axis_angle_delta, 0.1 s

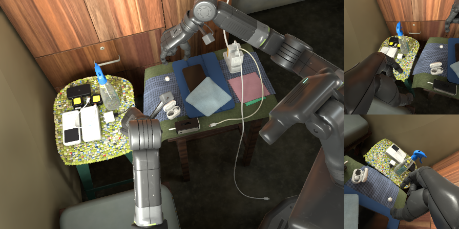R 734 -241 676, 1 1 -100, 71 70 2, 35, tips 15 12 125, 15 79 125, 6 44 75, -10 40 66, -21 39 60. L 658 22 717, -12 -34 -93, -99 14 8, 35, tips 15 -12 125, 15 -79 125, 6 -44 74, -10 -40 66, -21 -39 59. Camera 289 363 1633, 31 -38 -87, -85 -52 -8

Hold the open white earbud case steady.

right position: 1.7 0.0 -1.7; rotation: -0.09 -0.95 -0.31 0.3; gripper: 2.2; thumb: 0.0 0.9 0.0; index: 0.0 -0.7 0.0; middle: 0.0 -0.1 0.0; ring: 0.0 0.0 0.0; little: 0.0 0.0 0.0
left position: 2.4 -3.0 -1.9; rotation: -0.91 0.24 -0.33 10.1; gripper: 2.6; thumb: 0.0 -0.6 0.0; index: 0.0 0.3 0.0; middle: 0.0 0.0 0.0; ring: 0.0 0.0 0.0; little: 0.0 0.0 0.0
